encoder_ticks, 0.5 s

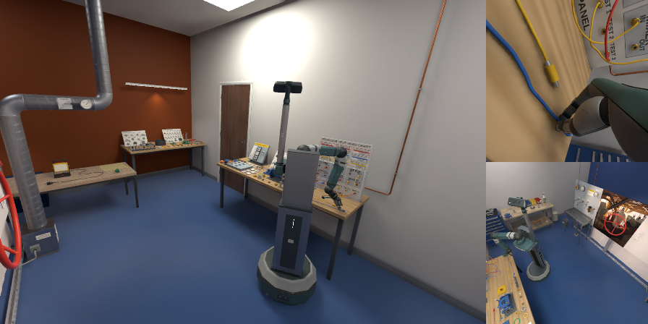R joints 67 83 110 -59 -45, 222 -406 797, -28 -42 -86, 85 -53 -2, 0, tips 14 38 126, 17 53 126, 7 44 66. Torso joints 855. Base. Camera -1689 20 1711, 92 27 -28, 29 -95 5
2805,2998,3301,1373,1534,0,14,38,126,17,53,126,7,44,66,855,0,0,2048

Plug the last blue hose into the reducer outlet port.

2805,2998,3301,1373,1534,15,15,26,124,15,69,125,7,43,73,855,0,0,2048
